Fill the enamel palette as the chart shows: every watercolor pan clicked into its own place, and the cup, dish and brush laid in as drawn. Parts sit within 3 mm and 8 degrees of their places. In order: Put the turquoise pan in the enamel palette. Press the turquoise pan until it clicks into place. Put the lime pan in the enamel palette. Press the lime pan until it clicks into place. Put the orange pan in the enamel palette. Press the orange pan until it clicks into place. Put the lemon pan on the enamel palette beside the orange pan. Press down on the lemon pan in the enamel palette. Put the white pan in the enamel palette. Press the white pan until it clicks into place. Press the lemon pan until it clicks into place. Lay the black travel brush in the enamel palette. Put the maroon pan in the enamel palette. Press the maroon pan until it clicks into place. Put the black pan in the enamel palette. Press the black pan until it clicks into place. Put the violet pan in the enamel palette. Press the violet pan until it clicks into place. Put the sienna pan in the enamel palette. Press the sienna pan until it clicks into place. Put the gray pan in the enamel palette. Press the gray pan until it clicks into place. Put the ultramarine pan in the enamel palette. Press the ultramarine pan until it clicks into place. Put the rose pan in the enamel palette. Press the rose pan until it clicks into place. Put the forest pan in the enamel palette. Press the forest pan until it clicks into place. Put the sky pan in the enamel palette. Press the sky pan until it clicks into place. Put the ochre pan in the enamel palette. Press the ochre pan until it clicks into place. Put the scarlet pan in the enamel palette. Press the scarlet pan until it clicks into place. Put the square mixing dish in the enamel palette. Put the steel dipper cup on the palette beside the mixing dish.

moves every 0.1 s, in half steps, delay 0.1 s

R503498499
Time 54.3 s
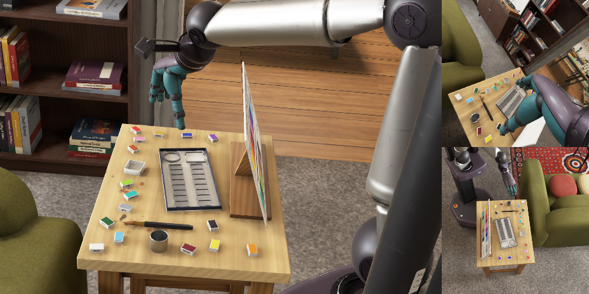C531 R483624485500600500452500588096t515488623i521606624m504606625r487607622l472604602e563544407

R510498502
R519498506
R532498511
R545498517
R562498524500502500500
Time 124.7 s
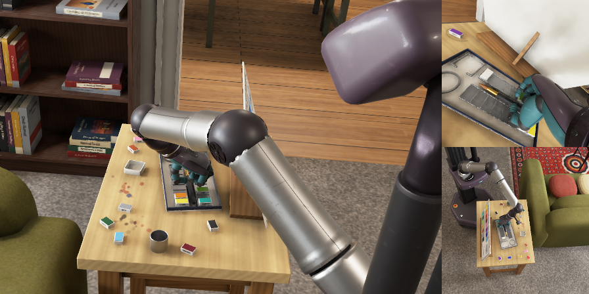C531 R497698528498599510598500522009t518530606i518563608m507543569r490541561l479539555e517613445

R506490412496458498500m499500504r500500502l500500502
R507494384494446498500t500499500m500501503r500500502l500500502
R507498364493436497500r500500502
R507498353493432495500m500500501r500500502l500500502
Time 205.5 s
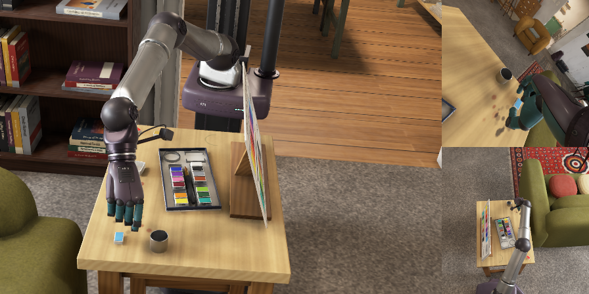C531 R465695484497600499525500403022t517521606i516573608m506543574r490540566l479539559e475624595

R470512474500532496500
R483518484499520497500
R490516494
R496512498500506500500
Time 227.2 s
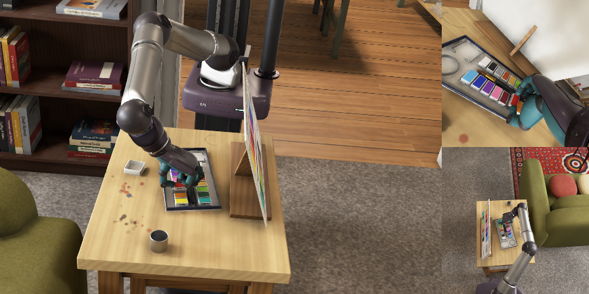C531 R491698523500600500599500516015t518526607i518566608m506545562r490542556l478542551e465627601

Rt500496501i501503500r500499500
Rt500495501i500504500
R501492503t500498500m500499503r500499502l500499501
R501484503t500507499i499495500m500498512r500498510l501497509
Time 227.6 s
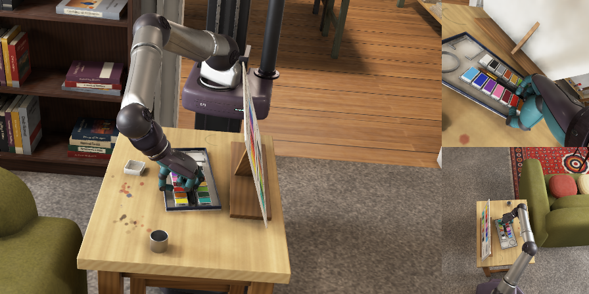C531 R491700523500600500599500516021t517522608i518570608m506545562r490542556l478542551e464628601

R499484502t500507499i500495500
R497492503t500505499i500495500r500500507
R495500502t500502499i501495500
R497506501
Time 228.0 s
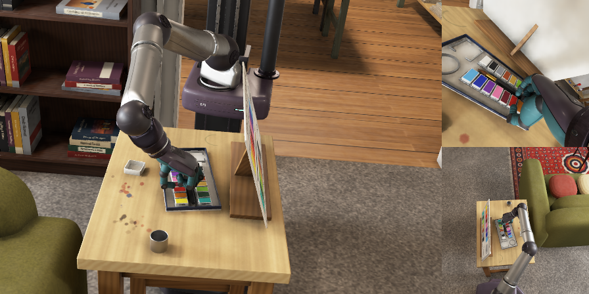C531 R491698523500600500599500516011t517528607i518565608m506543574r490540566l479539560e465627601

R499514502t500501500i500497500
R499520502t500503500
R501524503t500503500
R499528502t500501499i500498499m500500499r500500499l500500499
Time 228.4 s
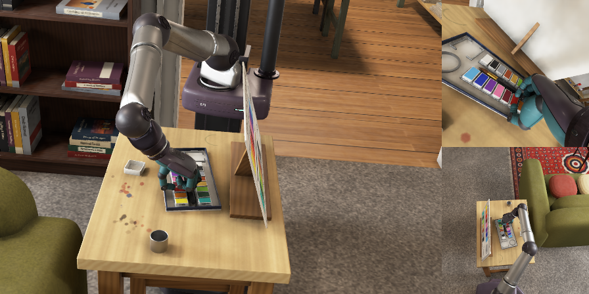C531 R491700523500600500599500516007t517530606i518561607m506543574r490540566l479539560e464628601

R499528502t501503499i501495499m500500497r500500497l500500498
R499526502t501506498i501493498l501500497
Rm500500497r500500497
Rm500500497r500500497l501501497
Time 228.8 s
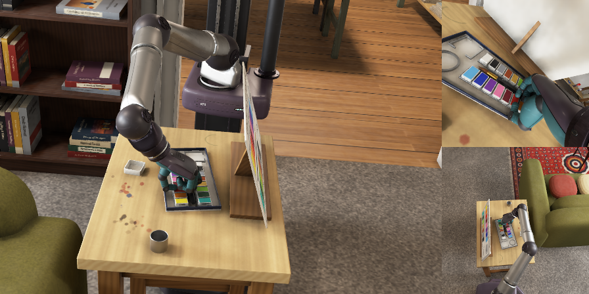C531 R491701523500600499599500516003t518533604i519559605m507543572r490540564l479539558e464628600

Rm500500497r500500497
hold
R492516503t500501502i500497502m500500498r500500498l500500498
R492498503t500498503i500500502m499500500r499500500l501500500
R492478503t500495505i499504504m500500502r500500502l500500502
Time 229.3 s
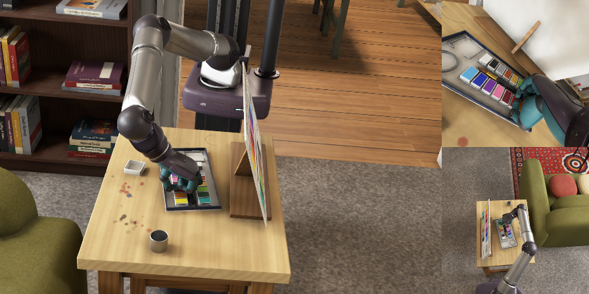C531 R492701523500600499599500516000t518537602i519557603m507543568r490540560l479540555e464628600

R492466503t500493504i499507504m500500505r500499503l500499504
R493462506t499491502i498509503m500500505r500501504
R486466514498504499500t498484501i497518501m500501504r500501503
R470476524500510500500t498485503i498516502r500500502l500500502
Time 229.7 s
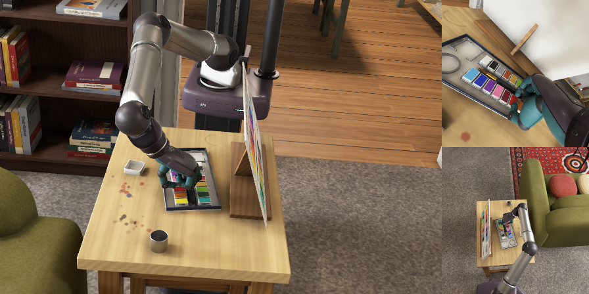C531 R490698523500600500599500516008t518531607i518564608m506543572r490540563l479539558e465627601

R442486545500520500500t499489502r500500502
R418492566500528500500t499494501
R394496584500534500500e437460599
R383498594500538500500
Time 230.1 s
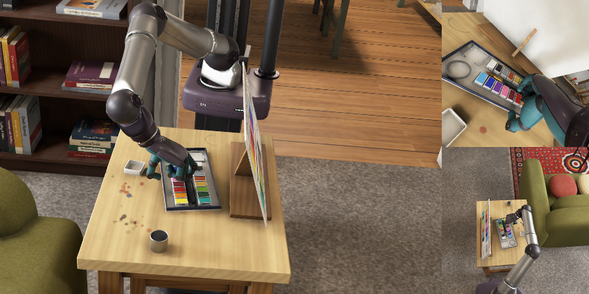C531 R483695529500600500600500507031t516516609i516579610m506544574r490540566l479539560e460621608

R390498588500536500500
R408500574500530500500
R436504554500522500500
R459508535500514500500
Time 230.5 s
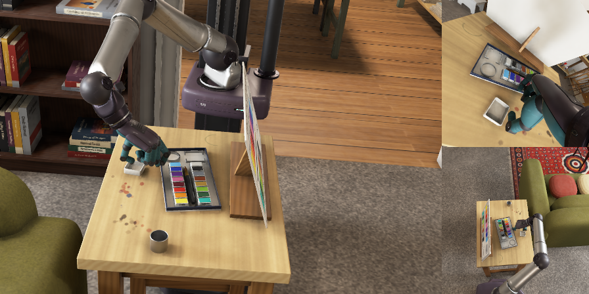C531 R465695542500600499599500488033t515514609i516580610m506544574r490540566l479539560e451615625

R479508519
R492506510
hold
hold
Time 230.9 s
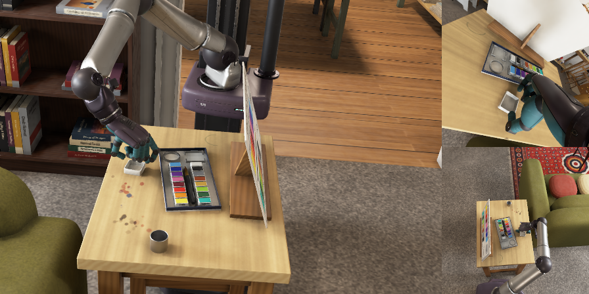C531 R460696547500600499598500482033t515514609i516580610m506544574r490540566l479539560e450614629

hold
R502514501
R502526501
R501532503
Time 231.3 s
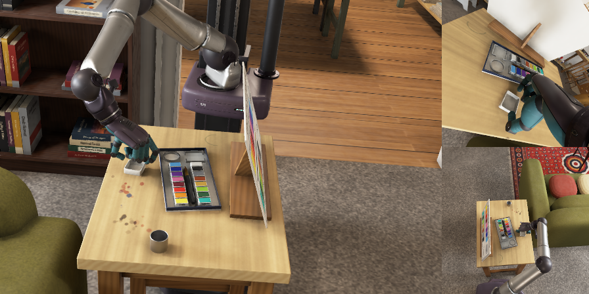C531 R460697547500600500598500482033t515514609i516580610m506544574r490540566l479539560e449615629

R499530502t501504498i500495498
R499520502t501505498
R501512503
Rt501504499i501495499
